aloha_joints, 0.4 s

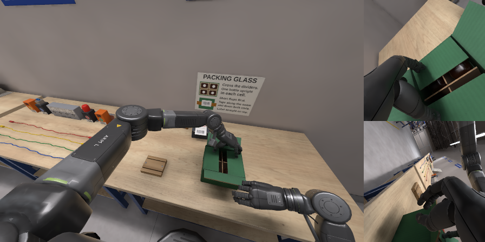R joints -6 23 10 125 92 -93 -87, 286 -152 147, 33 49 -81, -31 86 40, 13, tips 15 33 125, 24 61 126, 6 61 126, -10 40 66, -22 39 60. L joints 83 8 -98 71 105 -46 -37, 483 -109 137, 6 1 -100, 0 100 1, 94, tips 15 5 124, 24 -104 125, 7 -105 125, -10 -40 67, -21 -39 60. Torso joints 375. Base. Head 13 40. Camera 74 18 657, 74 18 -64, 23 -97 0
[1.450, 0.142, -1.713, 1.230, 1.825, -0.806, -0.643, 0.98, 0.015, 0.005, 0.124, 0.024, -0.104, 0.125, 0.007, -0.105, 0.125, -0.010, -0.040, 0.067, -0.021, -0.039, 0.060, -0.110, 0.410, 0.175, 2.187, 1.601, -1.614, -1.525, 0.14, 0.015, 0.033, 0.125, 0.024, 0.061, 0.126, 0.006, 0.061, 0.126, -0.010, 0.040, 0.066, -0.022, 0.039, 0.060, 0.375, 0.000, 0.000, 0.000, 0.233, 0.697]

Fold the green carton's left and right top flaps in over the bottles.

[1.444, 0.143, -1.717, 1.227, 1.822, -0.805, -0.643, 0.96, 0.018, 0.006, 0.124, 0.024, -0.104, 0.125, 0.006, -0.101, 0.126, -0.010, -0.040, 0.067, -0.021, -0.039, 0.060, -0.101, 0.411, 0.172, 2.186, 1.601, -1.615, -1.517, 0.14, 0.015, 0.033, 0.124, 0.024, 0.061, 0.126, 0.006, 0.061, 0.126, -0.010, 0.040, 0.066, -0.021, 0.039, 0.060, 0.374, 0.000, 0.000, 0.000, 0.232, 0.696]
